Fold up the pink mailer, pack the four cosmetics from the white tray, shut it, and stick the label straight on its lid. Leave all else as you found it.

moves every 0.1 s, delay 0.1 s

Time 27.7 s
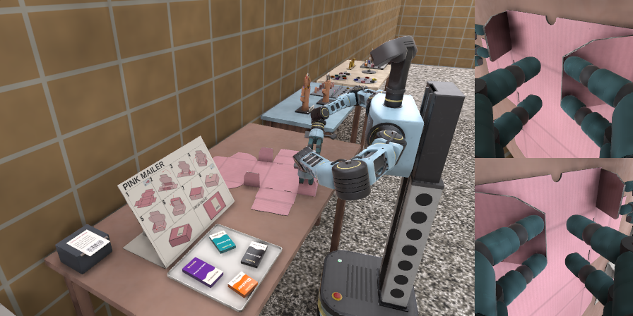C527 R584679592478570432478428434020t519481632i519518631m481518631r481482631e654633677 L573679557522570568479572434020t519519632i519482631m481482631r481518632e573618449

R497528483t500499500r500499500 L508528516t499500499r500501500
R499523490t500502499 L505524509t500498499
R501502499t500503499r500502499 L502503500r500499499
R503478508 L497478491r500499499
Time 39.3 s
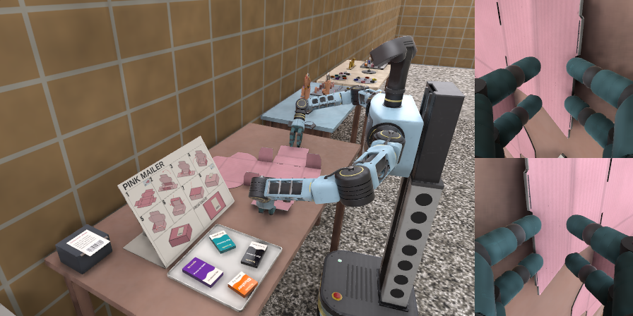C527 R573684649477571433478429433018t519484631i519518631m481518631r481483631e660630678 L530684518522570568478571433018t518516630i519482631m481482631r481516630e580621443

R496467482 L506467517r500497500
R494462478t500501500r500502500e497492501 L508462522t500499500r500499500
R492458472t500499500r500501500e494492501 L510458527t500503501r500502501
R491457465t500496501r500497501 L512457533t500506501r500505501
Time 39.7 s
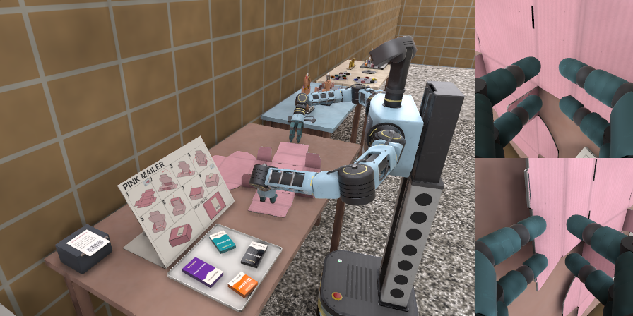C527 R571673643478570432478429433015t519487630i519518631m481518631r481487630e659627678 L532673524522570568478572434013t518512630i519482631m481482631r481513630e580619442

R488460458t500496501r500495501 L514460540
R486468451 L516468547t500504501e485488513
R484479447t500498500 L517479553r500502500e481487517
R485493448 L517494552
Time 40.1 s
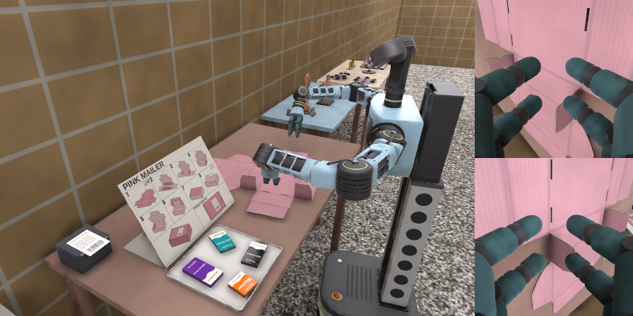C527 R566661629478570432478429433019t519483631i519518631m481518631r481483631e653627678 L536661537522570568478572434019t518517631i519482631m481482631r481517631e577615446

R487508453 L516508546
R490520463 L513521536
R493529474 L510530525
R496536484 L507536515499500501500
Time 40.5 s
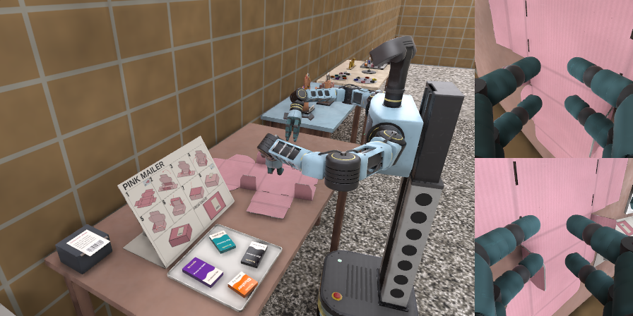C527 R562663616478570432478429433020t519482631i519518631m481518631r481483631e647630677 L540663550523570568478572434020t518518631i519482631m481482631r481518631e572614451

R498541490502500500500 L504541509497500501500
R500543495505501499500e494509497 L503544505495500502500
R501543497507500498500e491508496 L502544502494500502500
R501540499508500498500e491508496 L501539500493499503500
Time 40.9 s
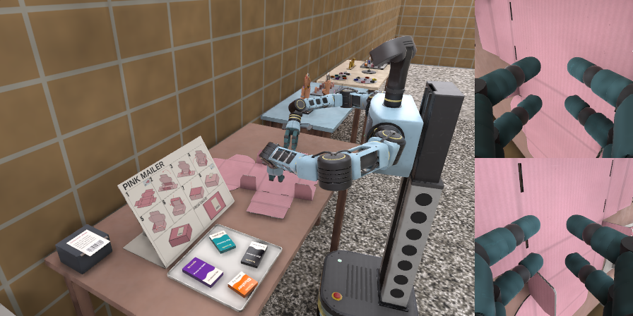C527 R561677612478572434478430432020t519482631i519518631m481518631r481482631e644634675 L542677555522572566478569432020t518518631i519482631m481482631r481518631e567617456

R501534500508500498500e491507496 L501533499493499503500
R501524501 L501524498494500502500
R502513501504501499500
L501506499498500501500
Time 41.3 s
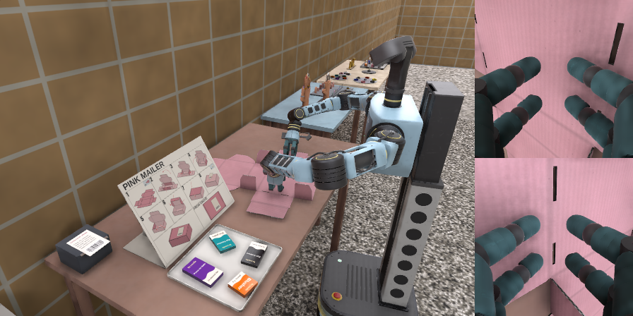C527 R561688612480577439476436427020t519482631i519518631m481518631r481482631e642636674 L542688554520577561476564427020t518518631i519482631m481482631r481518631e565619458

R501501499501500500500
hold
hold
R503495508499500500500 L495496486501500500500
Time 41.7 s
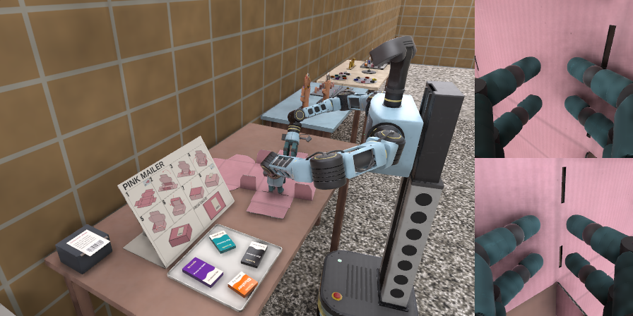C527 R561689612480578440476437426020t519482631i519518631m481518631r481482631e642636674 L542689554519578560476563426020t518518631i519482631m481482631r481518631e565618458

R507490518497501501500 L489491470502501499500
R511485530496502501500 L483487453504501499500
R514482538495502502500 L479485443504501499500
R516484545495501502500 L477485438505501498500
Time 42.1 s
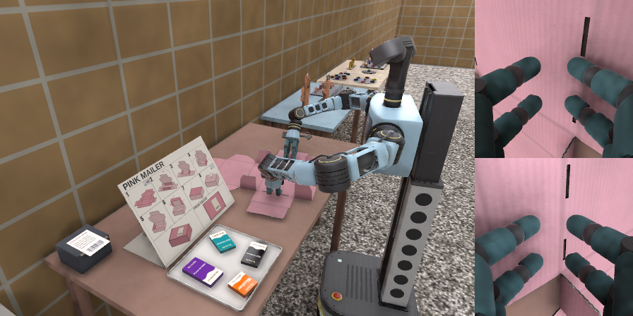C527 R563686618479576438476435428020t519482631i519518631m481518631r481482631e648634676 L538686545520576562476565428020t518518631i519482631m481482631r481518631e571619451

R517488548495501502500 L476487435505501498500
R517493550495500502500 L477490434505501498500
R517497548496500501500 L478494434505501498500
R515499542497500501500 L480497440504501499500
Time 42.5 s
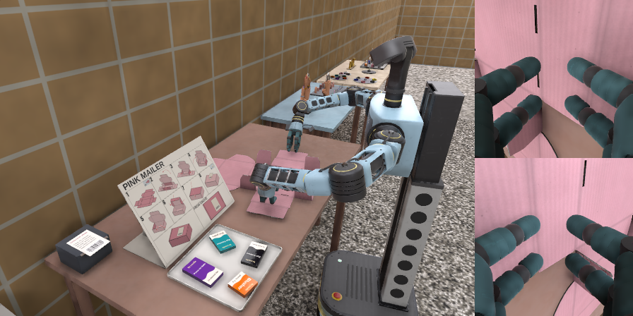C527 R568682634476572434477430432020t519482631i519518631m481518631r481482631e657630678 L530682524522572566477569432020t518518631i519482631m481482631r481518631e578621445

R512500533497500501500 L484499450503500499500
R508500521 L490500467502500499500
R504500511 L495500482
hold
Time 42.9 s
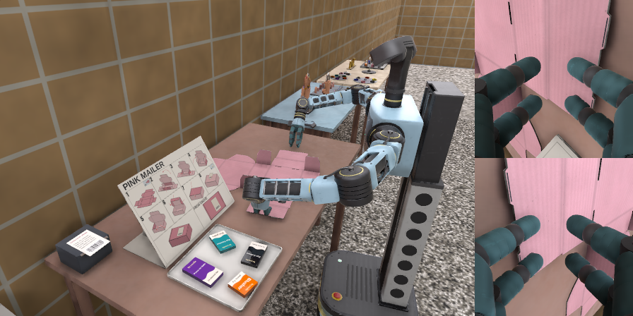C527 R572682644476569432477428434020t519482631i519518631m481518631r481482631e660629678 L525682509524569568477572435020t518518631i519482631m481482631r481518631e579622443

hold
hold
hold
R501508501499500500500 L501509499502500500500e496498502
R502516502497500501500 L500518498504500499500e493502506
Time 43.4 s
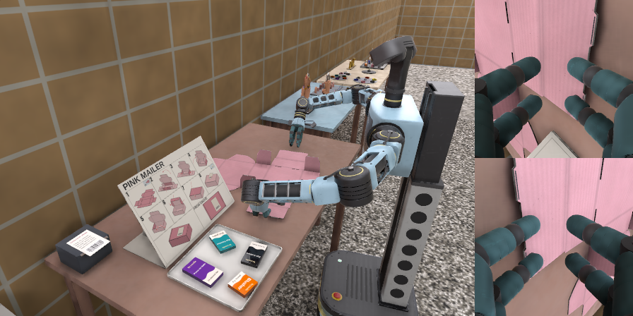C527 R572682644476569432477428435020t519482631i519518631m481518631r481482631e660629678 L524682508524569568478572434020t518518631i519482631m481482631r481518631e579622443

R502523503495500501500 L500524497505500499500
R502523503495500502500 L500525497505500499500
R501517501496500501500 L501518500504500499500
R500509498498500501500 L502510503
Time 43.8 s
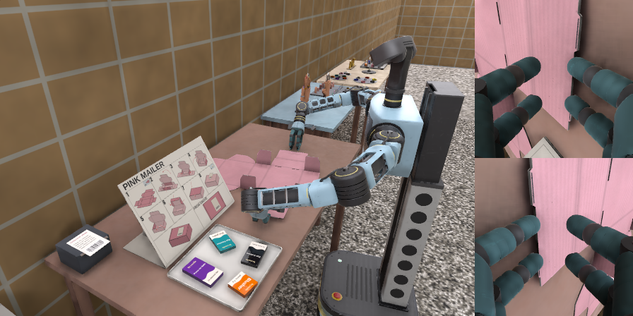C527 R572689645475565429478424438020t519482631i519518631m481518631r481482631e659632677 L524689507525565572478576439020t518518631i519482631m481482631r481518631e577623445

R499503494 L503503506
R499501492 L503500507
R499500492 L503500507
R499500494 L503499505
